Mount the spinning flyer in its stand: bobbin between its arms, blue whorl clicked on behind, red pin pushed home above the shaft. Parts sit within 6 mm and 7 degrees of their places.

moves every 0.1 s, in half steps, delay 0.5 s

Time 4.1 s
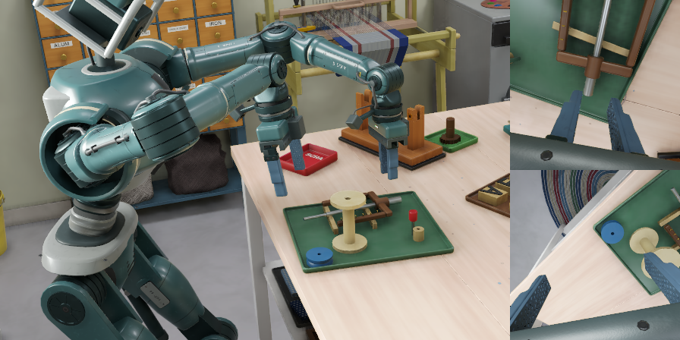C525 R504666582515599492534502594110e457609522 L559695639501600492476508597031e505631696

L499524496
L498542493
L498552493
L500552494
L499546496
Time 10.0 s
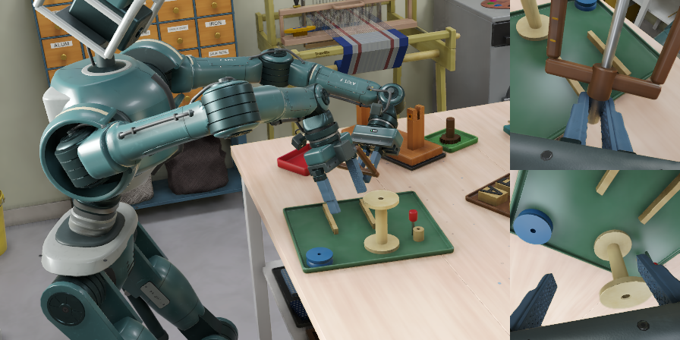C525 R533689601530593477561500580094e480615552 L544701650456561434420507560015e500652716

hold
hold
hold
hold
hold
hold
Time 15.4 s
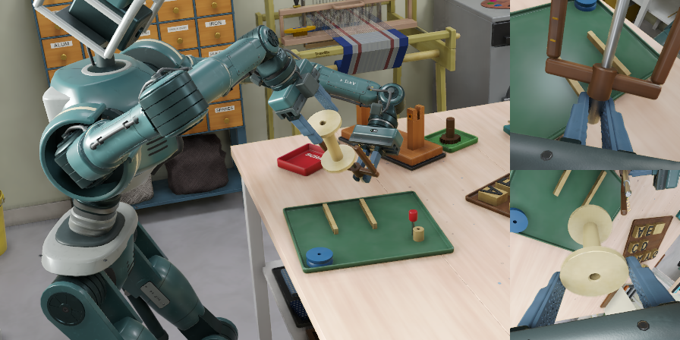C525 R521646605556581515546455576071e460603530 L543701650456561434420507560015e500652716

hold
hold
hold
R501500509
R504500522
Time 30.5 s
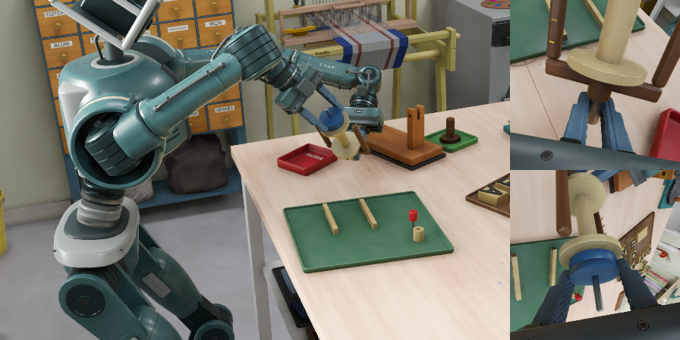C525 R531667661568573497565441548051e490604592 L542701681469564430411506545015e488651741

hold
hold
L500500500
hold
hold
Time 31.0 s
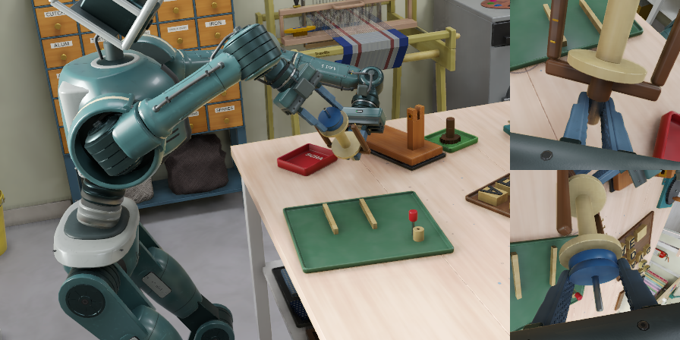C525 R531666660568573498565441548051e490603590 L542700680467561428412507547015e489652740

hold
hold
L500500500
hold
hold
hold
L500500500500500500512
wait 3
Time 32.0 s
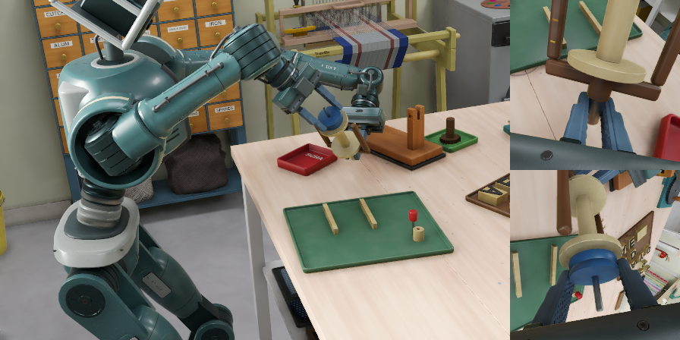C525 R531666660568573498565441548051e490603590 L542700679467561428412507547015e489652740

L501500503500500500510
L505498512
L507492519500500500503
L511474526
L511454526497502503500
L501434511491502508500
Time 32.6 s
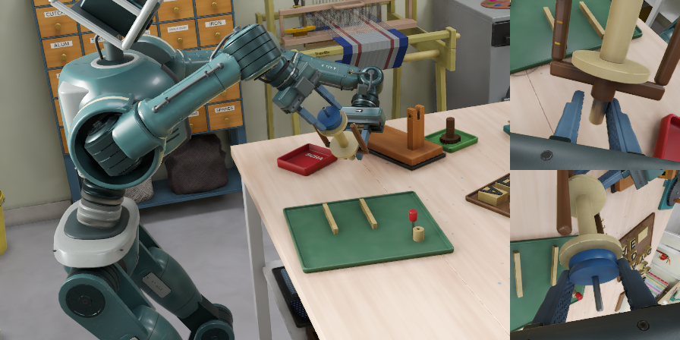C525 R530666660567574498565442548051e490603589 L542700679467561428412507547027e489652740

L490422486486502510500
L479422466484502510500
L472432454484504510500
L476454457487504508500
L483474467491502508500
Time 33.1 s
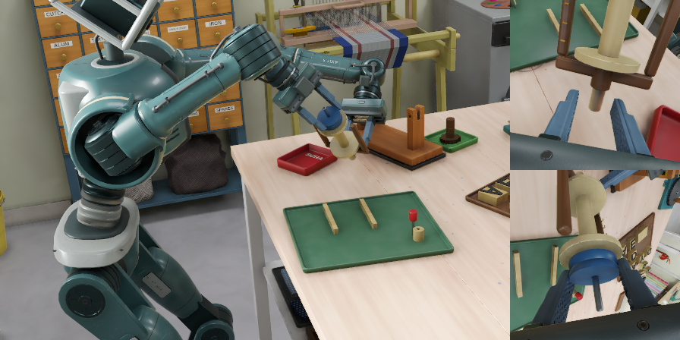C525 R530666660567574498565442548051e490603589 L544694685466560428412506547039e489650739

L491490482
hold
hold
hold
L495502496
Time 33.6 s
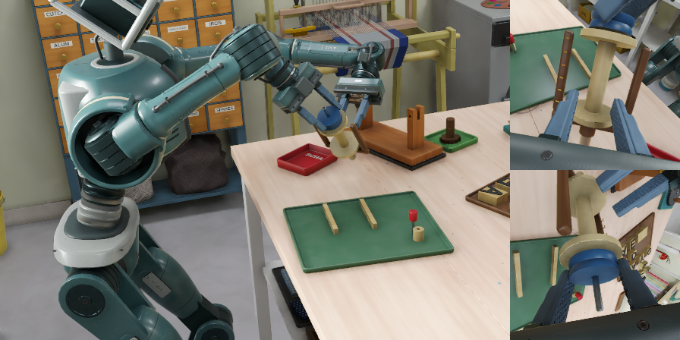C525 R530666660567574498565442548051e490603589 L539677677459548422413505549039e489646741

L491506489
L487510481499500502500
L485512474e499502502
L483514474e501500503
L484512476
L489510482502500501500
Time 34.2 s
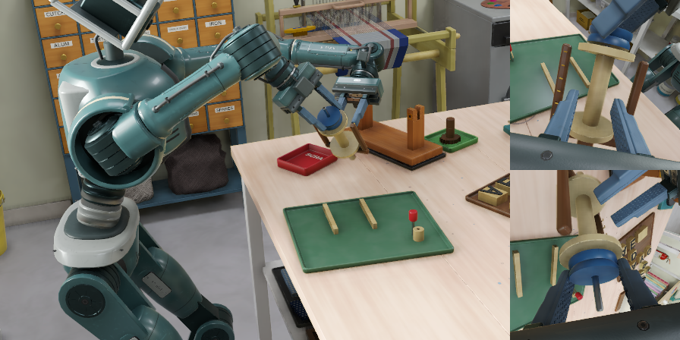C525 R530666660567574498565442548051e490603589 L537676674458545421413504549039e489647741

L493506489
L497504495
hold
L500500500
L498500499500500500471
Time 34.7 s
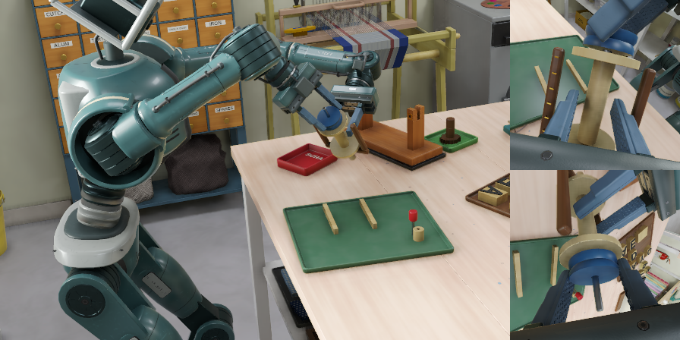C525 R530666660567574498565442548051e490603589 L533679668457545421413503549039e488648742

hold
hold
hold
hold
hold
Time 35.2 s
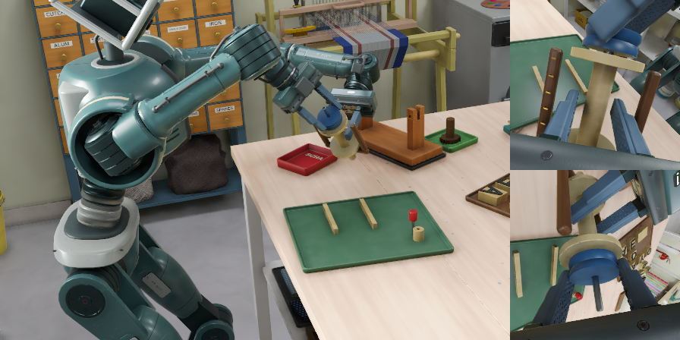C525 R530666660567574498565442548051e490603589 L533680667457545422413502549039e488648742

hold
hold
R500498500500500500510
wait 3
R496498499
R490492499
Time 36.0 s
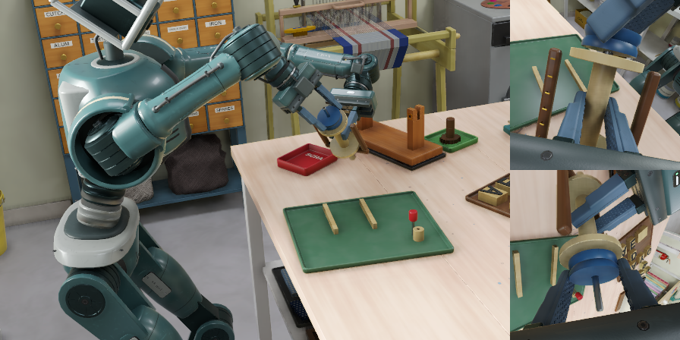C525 R530666660567574498565442548051e490603589 L532680667457545422413502549023e488648742

R482482498 L502496501
R474470496 L504496499500498500500
R474466488498504506472 L515492500500494500500
R482470476495508511500 L527486502503488499500
R502482461490512518500 L541478504505482497500
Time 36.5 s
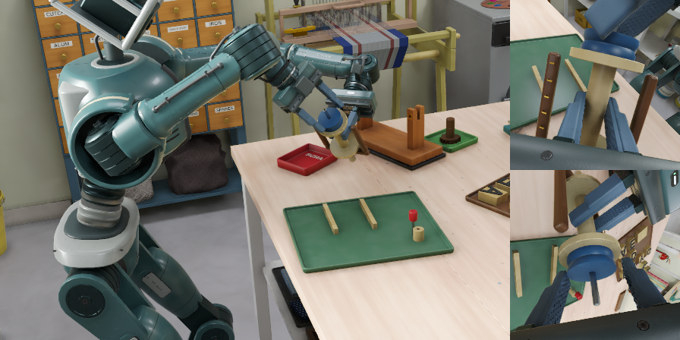C525 R530666660567574498565442548061e490603589 L532680667457545422413502549023e488648742

R526496443487516521500 L553472506507476498500
R549512431487518523500 L558470508509472499500
R564524423487518523500 L558470508509472499500
R570532423489516522500 L552474508508476496500
R572536424489514522500 L550474507508478496500
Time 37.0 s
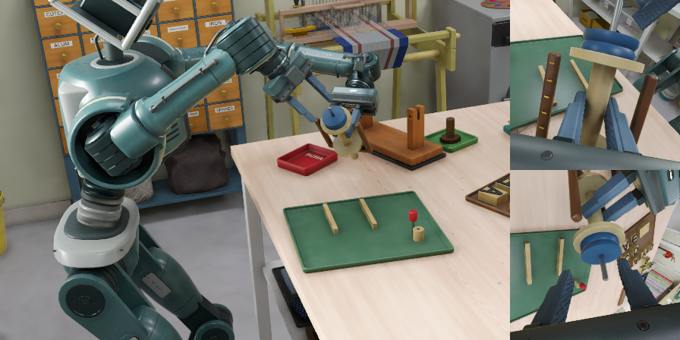C525 R525659657564576495569445547047e488599587 L536678667461546420411502545023e488647742

R573542428490514520500 L548476507507478498500
R571546432488514517500 L548476507507478498500
R568552435488514517500 L548476507507478498500
R565560439488514519500 L550474509507478498500
R557562444490514520500 L548474509507478498500
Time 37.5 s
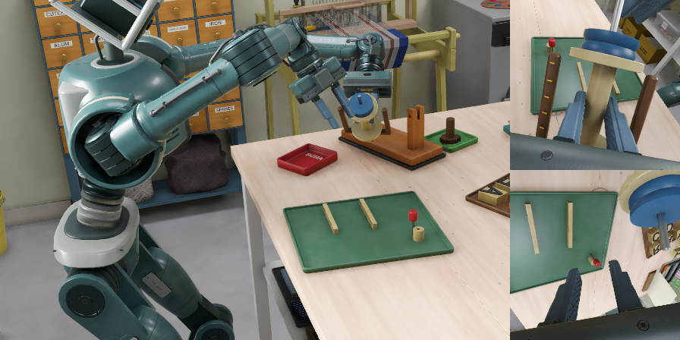C525 R540663637543587476586468540033e491606580 L551671669483553417402502522023e490641739

R548560452490512518500 L546474508505478497500
R534550465491510514500 L538480506505482497500
R521536479493506508500 L524486503503488499500
R511522491497504503500 L514490502503492499500
R503508497 L506496502e501492498
